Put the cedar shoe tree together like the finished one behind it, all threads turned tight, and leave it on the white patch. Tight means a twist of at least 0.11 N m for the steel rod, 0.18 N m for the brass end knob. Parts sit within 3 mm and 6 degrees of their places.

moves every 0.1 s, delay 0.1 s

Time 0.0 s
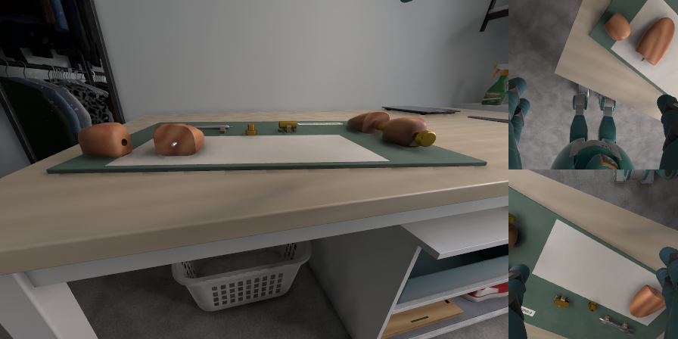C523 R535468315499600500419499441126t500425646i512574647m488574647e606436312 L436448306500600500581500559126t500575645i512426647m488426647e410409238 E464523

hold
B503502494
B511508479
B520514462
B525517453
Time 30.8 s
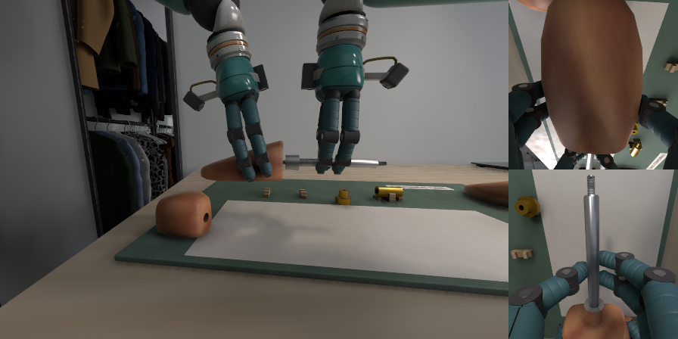C510 R532506319498600494487494401005t500489645i512511646m488510647e601456295 L505508322527596497513500599075t500547645i512454646m488456646e423428295 E500510

R499500503472500504500
R500501503472500504500
R500502502472500503500e476511512
R499502502477500503500e478504510
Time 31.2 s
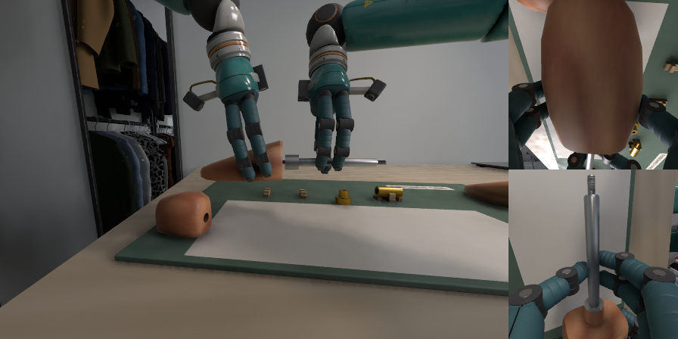C510 R532506319491588454488453412005t500489645i512511646m488510647e592461300 L505508322527596497512500599075t500547645i512454646m488456646e423428295 E500510

R499501501484500502500e483500507
R499500500491500501500
hold
hold
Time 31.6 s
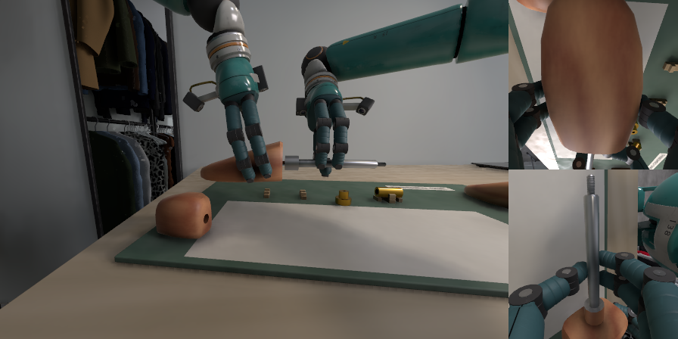C510 R531506319489577437490436424005t500489645i512511646m488510647e588462301 L505508322527596497512500599075t500547645i512454646m488456646e423428295 E500510

hold
Rt500511496i500492497m500490496
Rt500504499i500497499m500496499e498496501
Rt500499500i500501500m500501500
R500500500t500498500i500502500m500502500
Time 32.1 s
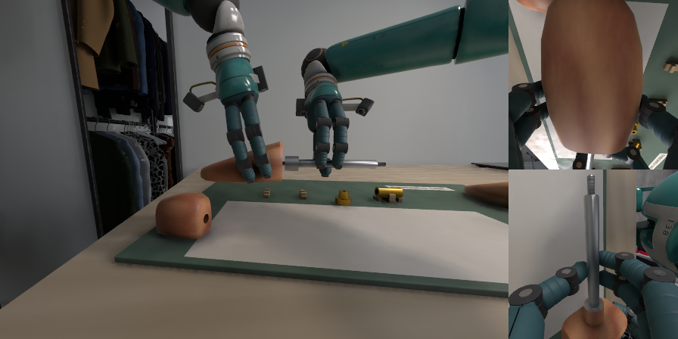C510 R531506319489577437490436424006t500488646i512511646m488510647e588461301 L505508322527596497512500599075t500547645i512454646m488456646e423428295 E500510

Rt500497500i500503500m500503500
Rt500496499i500504499m500504499
Rt500487499i500512500m500513499
Rt500483499i500514500m500515499
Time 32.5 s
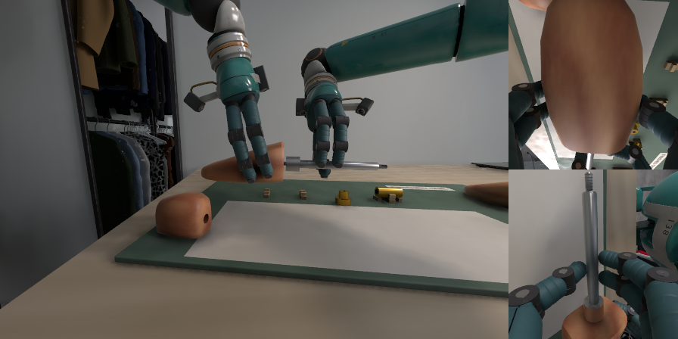C510 R531506319489577437490436424014t500483645i512515646m488514647e588461301 L505508322527596497513500599075t500547645i512454646m488456646e424428295 E500510

Rt500488500m500513500
Rt500495500
hold
R500500500e498494501
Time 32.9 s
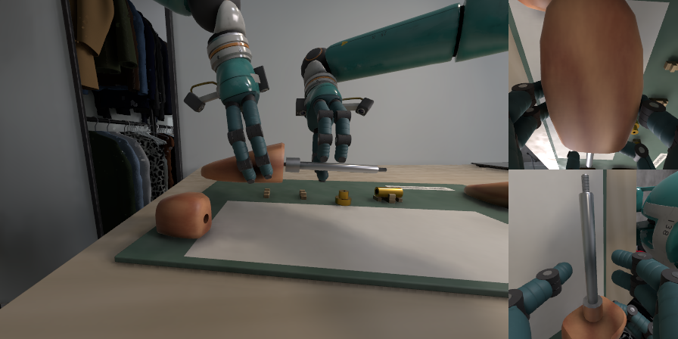C510 R531506319489577437490436424040t500470645i512527646m488527646e588461301 L505508322527596497513500599075t500547645i512454646m488456646e424428295 E500510

R500499501e498491500
R500496503e497495501
R501495504
R503495504503499504500 L497500500
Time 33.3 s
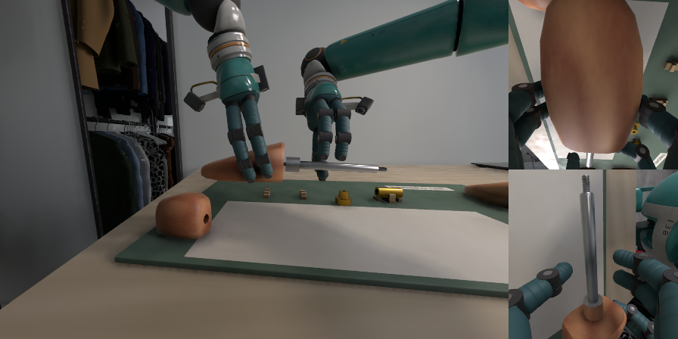C510 R532505320489577437490436424041t500470645i512528646m488528646e587459301 L505508322527596497513500599075t500547645i512454646m488456646e424428295 E500510

R505492504507497508500 L494498501500500499500
R509489505512496512500 L490498501500499497500
R511485506516495516500 L487497502500499494500
R513482505518493518500 L485496503500498491500
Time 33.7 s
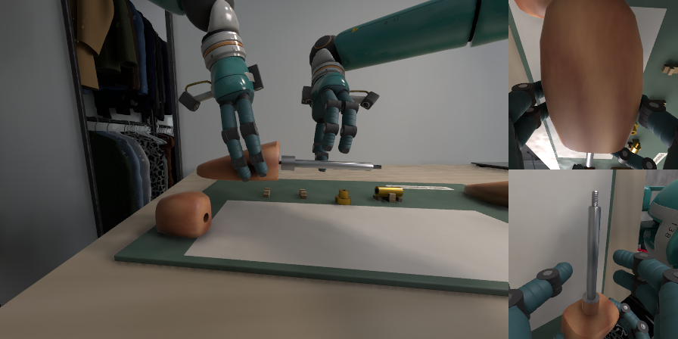C510 R534501322481582447502446416041t500470645i512528646m488528646e597456297 L502507322530595497512499599075t500547645i512454646m488456646e418429293 E500510

R513481504519492518500 L485495503499498488500
R512480504521493516500 L486492503499498486500
R511479503522493515500 L487491504499497485500
R510479501522492514500 L488490504499497485500
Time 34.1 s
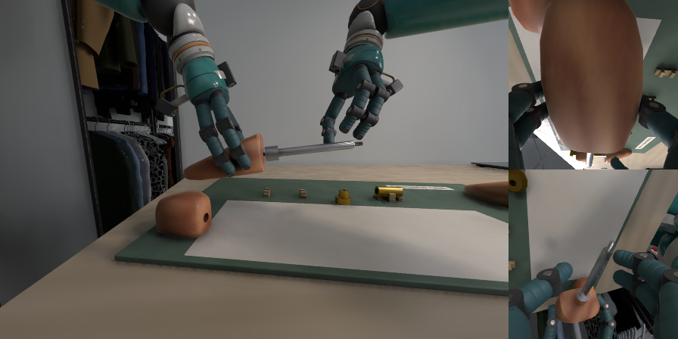C510 R539493325464588470522477405041t500470645i512528646m488528646e612453287 L496505324547588497508498600075t500547645i512454646m488456646e403435289 E500510

R509480501522492513500 L490488504498498486500
R508479500523492512500 L492487504498498486500
R507478499524493510500 L494488504499498487500
R505478499524493509500 L496490503499498489500
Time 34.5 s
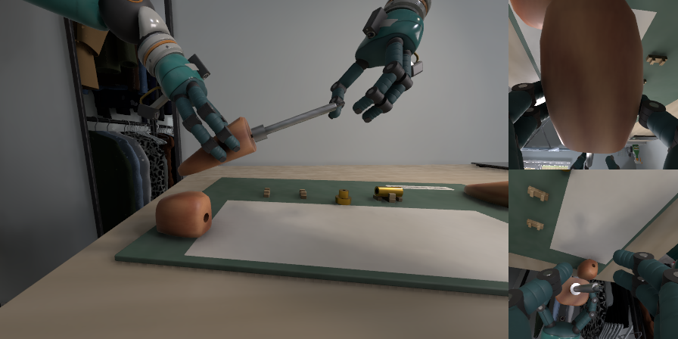C510 R543484325450586495535515408041t500470645i512528646m488528646e623451275 L492500325565576498504500600075t500547645i512454646m488456646e393441284 E500510

R502479498525493508500 L498493502499499492500
R497480497526494506500 L499497502
R491482497525494505500
R485489498525495504500
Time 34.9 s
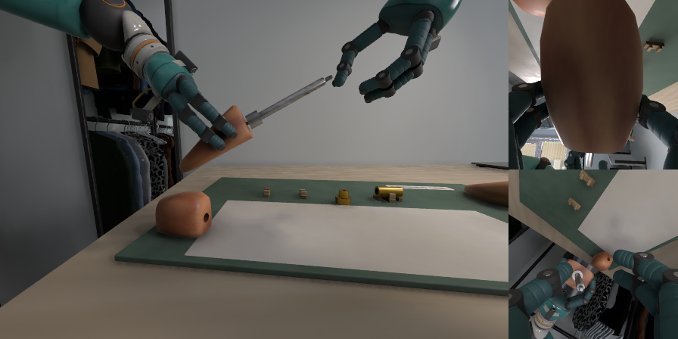C510 R542475325441578522541552425041t500470645i512528646m488528646e630449264 L492497326571570498503500600075t500547645i512454646m488456646e391443283 E500510

R481496498524496503500
R479502498519497502500
R479506499514498501500
R480509500507499501500
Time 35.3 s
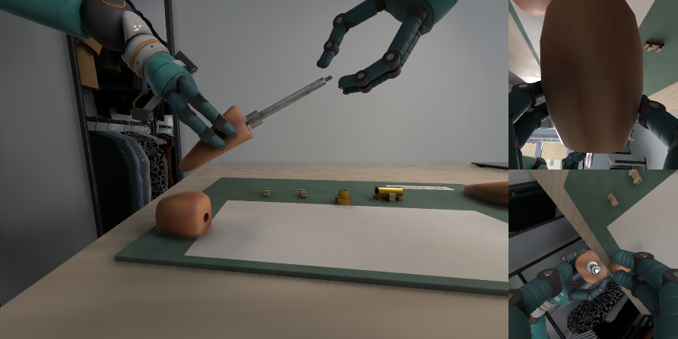C510 R534473325437566542543574448041t500470645i512528646m488528646e631450262 L492497326571570498503500600075t500547645i512454646m488456646e391443283 E500510

R481509501
R486508501
R491505501
R496503500
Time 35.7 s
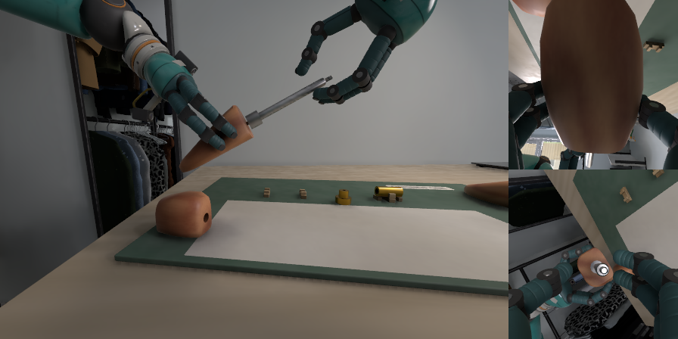C510 R526477326436564544543576451041t500470645i512528646m488528646e629452267 L492497326571570498503500600075t500547645i512454646m488456646e391443283 E500510

hold
hold
hold
R500501500t500504500i500496500m500495500
R501501501
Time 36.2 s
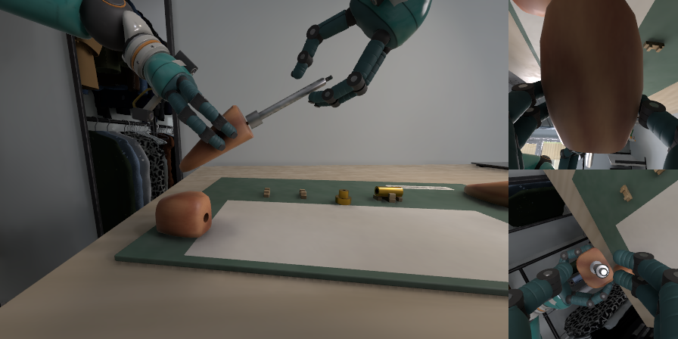C510 R526477326436564544542576451040t500471645i512527646m488528646e629452267 L492497326571570498503500600075t500547645i512454646m488456646e391443283 E500510

Rt500504500i500496500
R500500500t500504500i500496500m500496500
Rt500504500i500496500m500496500
Rt500504500i500496500m500496500
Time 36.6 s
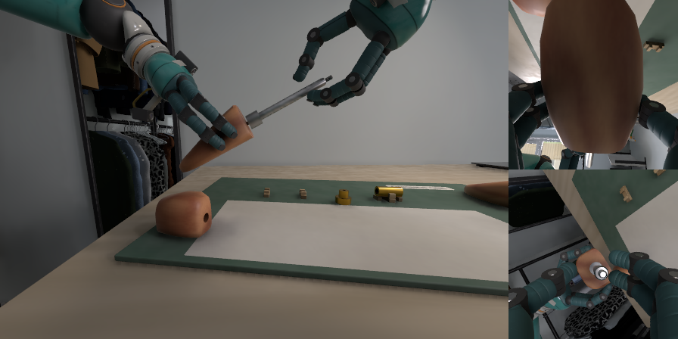C510 R526478326436564544542576451029t500476645i512522646m488522646e629453267 L492497326571570498503500600075t500547645i512454646m488456646e391443283 E500510

Rt500504500i500496500m500496500
Rt500504500i500496500m500496500
Rt500504500i500496500m500496500
Rt500504500i500496500m500496500
R500500500499500500500t500504500i500496500m500496500
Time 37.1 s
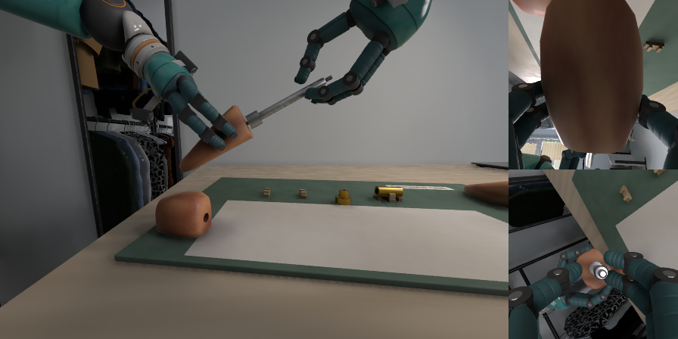C510 R526478326436564544542576451019t500481645i512517646m488517646e629453267 L492497326571570498503500600075t500547645i512454646m488456646e391443283 E500510

Rt500504500i500496500m500495500
Rt500504500i500496500m500495500
Rt500504500i500496500m500501500
R500500500498501500500t500504500i500496500
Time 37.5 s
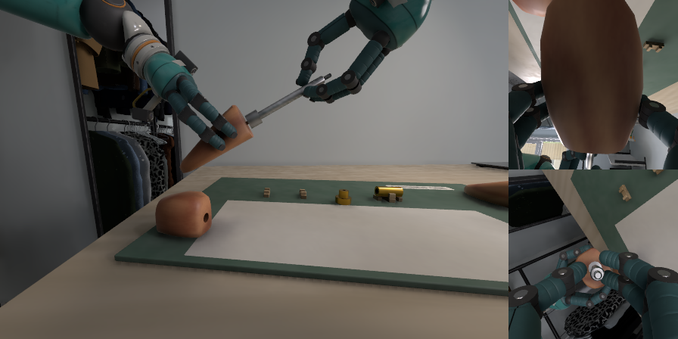C510 R526478326436564543543576450010t500486645i512513646m488513647e629453267 L492497326571570498503500600075t500547645i512454646m488456646e391443283 E500510

R500500500495503500500t500504501i500496501
R500500501490506500500t500504501i500496500
R500499501483510500500t500504500i500495500e490494512
R499499502470517500500i500497500
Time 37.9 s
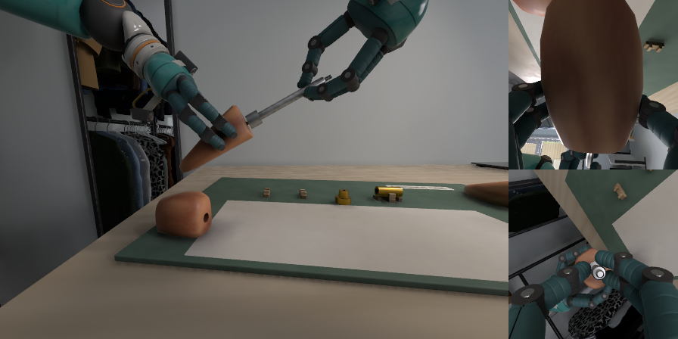C510 R526478326439569540538569439005t500490646i512509647m488516647e626452271 L492497326571570498503500600075t500547645i512454646m488456646e391443283 E500510

R499498503459523501500t500506497i500495498m500494498 L499499500
R499499504454526501500t500510495i500492496m500490497
R499499504453527500500t500512494i500491496m500488496
R500500503453527500500m500487495e476497522
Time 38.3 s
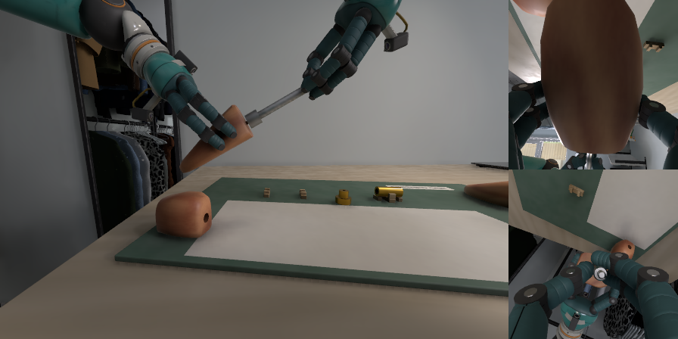C510 R526478327447584512508519402000t500493645i512505646m488515647e616450282 L492497326571570498503500600075t500547645i512454646m488456646e391443283 E500510

R501501503453527500500i500494497m500488496
R501501504454527500500
R501501504454527501500m500488496
R502502503453527501500
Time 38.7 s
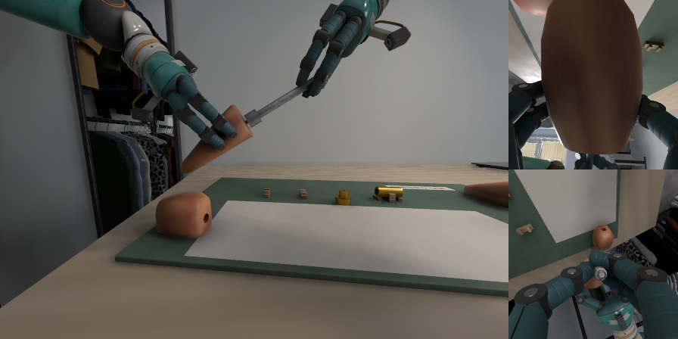C510 R526478327442578476469452418000t500494644i512504645m488515647e608452289 L492497327572570498503500600075t500547645i512454646m488456646e391443283 E500510

R502503503453527501500t500513494i500492497m500486495
R502502503453527500500t500514493i500491496m500484494
R503502502453527500500t500516491i500490495m500483493
R503503501453527501500e516513489
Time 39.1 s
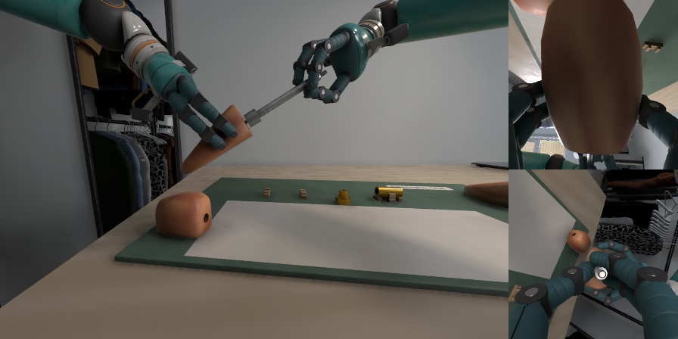C510 R526478327426551456450415485000t500494645i512504646m488515646e609459290 L492497327572570498502501600075t500547645i512454646m488457646e391443282 E500510

R503503500453527501500i500490495m500483493
R503502500453527501500
R503502500453528501500
R503502499453528500500
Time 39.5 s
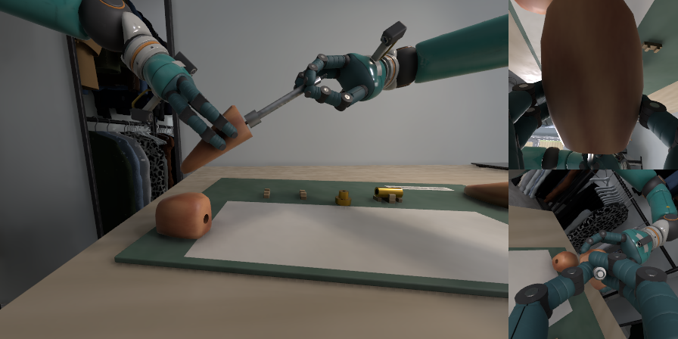C510 R526479327408519465462431562000t500493645i512503645m488514646e619463282 L492497327572570499501501600075t500547645i512454646m488457646e391443282 E500510

R502501498453527500500
R502501498453527501500
R502501498455527500500
R502501498463522500500i500493496
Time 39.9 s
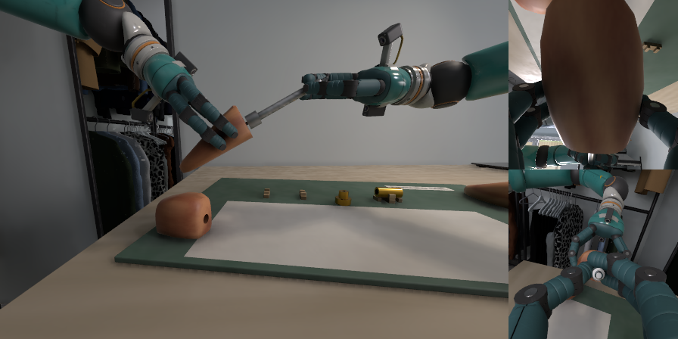C510 R526479326400504497497491600000t500493645i512503645m488514646e629460268 L492497327572570499500501600075t500548645i512454646m488457647e391443282 E500510

R501500498472517500500
R500500499475515500500
R500499499477514499500
R500500498479513499500
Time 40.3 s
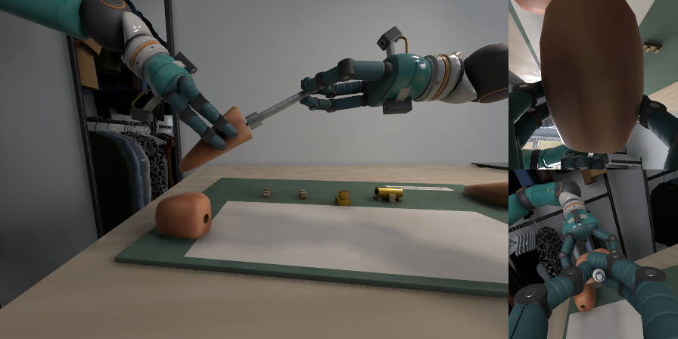C510 R526479326402506521522534591000t500493645i512502645m488514646e632453262 L492497327571570499501501600075t500547645i512454646m488457647e391443282 E500510

R500500498479513499500
R501501499479513499500
R500500499480512499500
R500500498479513499500
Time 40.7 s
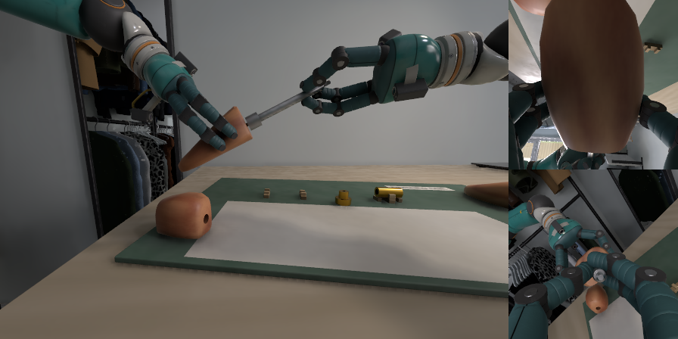C510 R526479326408515536537561570000t500493644i512502645m488514646e630441258 L492497327571570498501501600075t500547645i512454646m488457647e391443282 E500510

R500499498477514499500
R501500498479512499500t500517491i500494498m500483493e490471494
R501500498488507499500
hold
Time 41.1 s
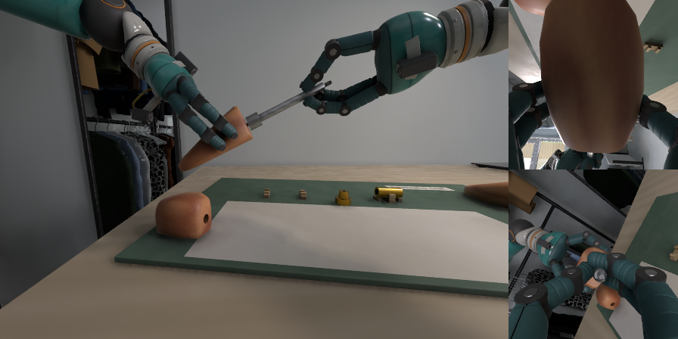C510 R526478326415526545546579541000t500494644i512503645m488514646e627431256 L492497327571570498502501600075t500547645i512454646m488457647e391443283 E500510

R501501499
hold
R500500500500500500500
hold
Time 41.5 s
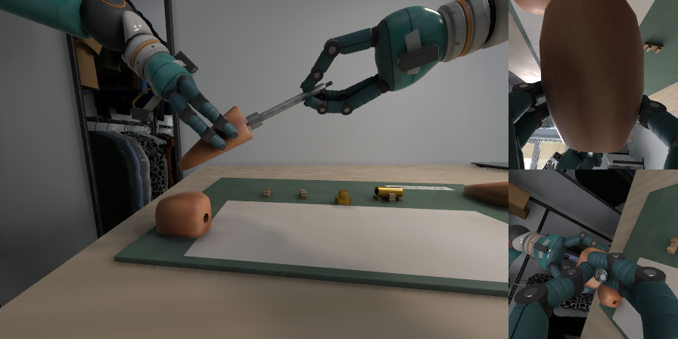C510 R526478326415527545546580539000t500494644i512503645m488514646e627431256 L492497327571570498502501600075t500547645i512454646m488457647e391443283 E500510

hold
hold
R500500498502499499500t500512494i500495498m500487495
R500501498504498498500t500503499i500499500m500496499
R501501499509495499500t500499500i500501500m500501500
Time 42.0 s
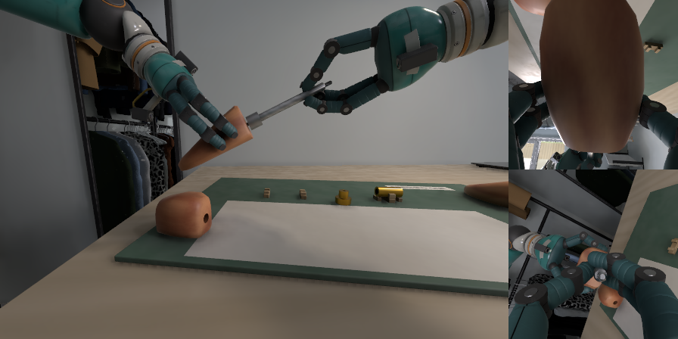C510 R526478326415527545546579541000t500493645i512503646m488514647e627431256 L492497327571570498502501600075t500547645i512454646m488457647e391443283 E500510

R501501500515492499500t500498500i500502500m500502500e503510503
R501502501529484499500t500497500i500504500m500504500e505521509
R501502501542476499500t500496499i500506500m500505500
R501503501547472499500t500490500i500513501m500507500
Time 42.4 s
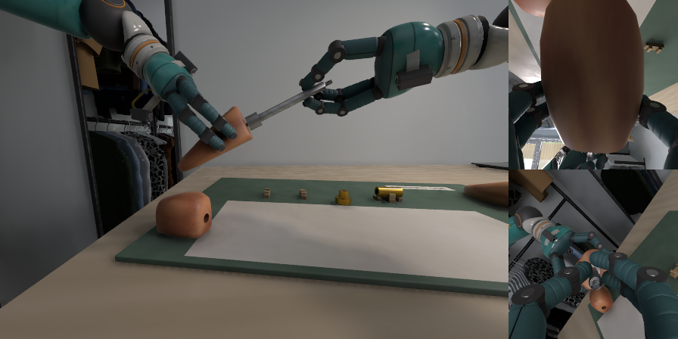C510 R526479326406512532534553578006t500489645i512506646m488518647e628437261 L492497326571570498503500600075t500547645i512454646m488457647e391443283 E500510

R500502502547472500500t500489500m500503500 Lt500453487i500538491m500538489
R499501503547472500500t500489500i500509501m500499500
R499500503548472500500t500493500
R499499503547473500500t500498500e476504530
